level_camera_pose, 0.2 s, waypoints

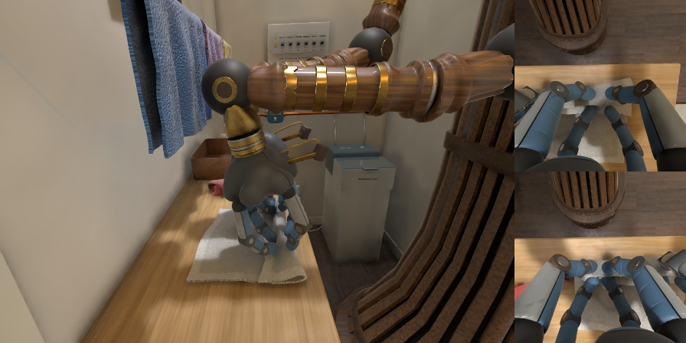R 35 293 536, 30 96 -1, -69 21 -69, 18, tips 0 -20 177, 17 0 176, 0 17 176, -17 1 176. L 33 294 405, 27 96 0, 66 -19 -72, 30, tips 0 25 176, 24 0 176, 0 -24 176, -24 0 175. Base. Camera 1202, -1 36 93, 100 3 0
R509573384530596499431521431018t500500500i500500500m500500500r500500500 L508574351527596500566481428030t500500500i500500500m500500500r500500500 B500500500

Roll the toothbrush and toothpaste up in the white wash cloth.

R509573384529596500431521431015t500501499i499500499m501499500r501499499 L508574351527596499566481428032t500501502i502500503m500499503r497500503
